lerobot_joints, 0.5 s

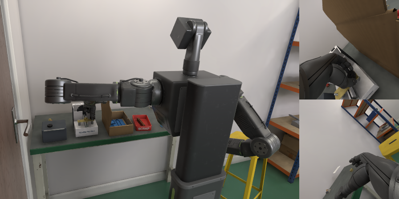R joints -56 16 -7 128 63 43 35, 289 -261 90, 96 28 5, 28 -96 4, 81, tips 13 -10 103, 18 89 104, 3 90 105, -11 90 102, -24 88 86. L joints 95 79 -115 117 54 -42 46, 483 326 101, 1 0 -100, -99 16 -1, 22, tips 13 -22 105, 20 -56 105, 5 -56 105, -8 -34 55, -18 -32 50. Torso joints 719. Base. Camera -691 529 653, 85 -40 -34, -40 -91 8
{"right_j1.pos": -56.4, "right_j2.pos": 15.5, "right_j3.pos": -7.0, "right_j4.pos": 127.9, "right_j5.pos": 63.4, "right_j6.pos": 43.2, "right_j7.pos": 34.8, "right_grip.pos": 100, "right_thumb_x.pos": 12.6, "right_thumb_y.pos": -10.4, "right_thumb_z.pos": 103.3, "right_index_x.pos": 17.7, "right_index_y.pos": 89.0, "right_index_z.pos": 104.3, "right_middle_x.pos": 3.3, "right_middle_y.pos": 89.7, "right_middle_z.pos": 105.3, "right_ring_x.pos": -10.5, "right_ring_y.pos": 89.9, "right_ring_z.pos": 102.2, "right_little_x.pos": -23.6, "right_little_y.pos": 87.9, "right_little_z.pos": 85.7, "left_j1.pos": 94.6, "left_j2.pos": 78.5, "left_j3.pos": -114.7, "left_j4.pos": 116.8, "left_j5.pos": 54.0, "left_j6.pos": -41.5, "left_j7.pos": 45.9, "left_grip.pos": 27, "left_thumb_x.pos": 12.8, "left_thumb_y.pos": -21.7, "left_thumb_z.pos": 105.0, "left_index_x.pos": 20.1, "left_index_y.pos": -55.7, "left_index_z.pos": 105.4, "left_middle_x.pos": 5.1, "left_middle_y.pos": -56.4, "left_middle_z.pos": 105.0, "left_ring_x.pos": -8.4, "left_ring_y.pos": -33.7, "left_ring_z.pos": 55.4, "left_little_x.pos": -18.3, "left_little_y.pos": -32.4, "left_little_z.pos": 49.6, "t1.pos": 718.6, "forward.pos": 0.0, "left.pos": 0.0, "turn_left.pos": 0.0}

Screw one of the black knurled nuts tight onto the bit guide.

{"right_j1.pos": -56.3, "right_j2.pos": 15.5, "right_j3.pos": -7.0, "right_j4.pos": 127.9, "right_j5.pos": 63.4, "right_j6.pos": 43.2, "right_j7.pos": 34.8, "right_grip.pos": 100, "right_thumb_x.pos": 12.5, "right_thumb_y.pos": -10.3, "right_thumb_z.pos": 103.3, "right_index_x.pos": 17.8, "right_index_y.pos": 89.0, "right_index_z.pos": 104.3, "right_middle_x.pos": 3.3, "right_middle_y.pos": 89.6, "right_middle_z.pos": 105.3, "right_ring_x.pos": -10.6, "right_ring_y.pos": 89.9, "right_ring_z.pos": 102.2, "right_little_x.pos": -23.6, "right_little_y.pos": 87.8, "right_little_z.pos": 85.8, "left_j1.pos": 95.7, "left_j2.pos": 78.2, "left_j3.pos": -115.2, "left_j4.pos": 108.0, "left_j5.pos": 89.9, "left_j6.pos": -34.6, "left_j7.pos": -8.5, "left_grip.pos": 2, "left_thumb_x.pos": 13.8, "left_thumb_y.pos": -41.3, "left_thumb_z.pos": 98.8, "left_index_x.pos": 19.0, "left_index_y.pos": -46.5, "left_index_z.pos": 102.5, "left_middle_x.pos": 5.2, "left_middle_y.pos": -49.5, "left_middle_z.pos": 102.1, "left_ring_x.pos": -8.4, "left_ring_y.pos": -33.7, "left_ring_z.pos": 52.5, "left_little_x.pos": -17.3, "left_little_y.pos": -32.5, "left_little_z.pos": 47.6, "t1.pos": 718.6, "forward.pos": 0.0, "left.pos": -0.1, "turn_left.pos": 0.0}
